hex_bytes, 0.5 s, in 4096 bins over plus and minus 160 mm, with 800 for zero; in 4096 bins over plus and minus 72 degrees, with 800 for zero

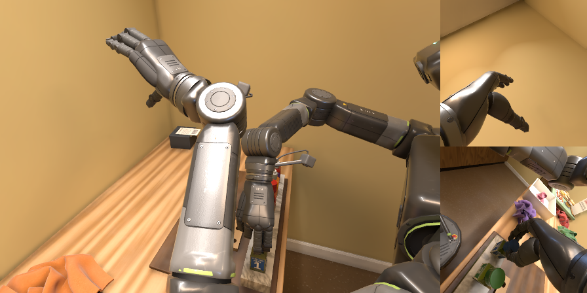R 83 436 333, 0 100 0, -19 0 -98, 22, tips 15 28 124, 24 63 125, 6 66 125, -9 40 59, -21 39 53. L -161 87 450, -74 34 58, 27 94 -21, 96, tips 15 12 123, 21 -106 124, 4 -106 125, -13 -107 122, -28 -104 102. Camera 574, -1 49 87, 100 2 0

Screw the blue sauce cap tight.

80C801803804804C7DEC38008008008008008008008008007F580F7EF7FD80C7F37F78017FB800800800000800800800800800800800800800800800800800800800
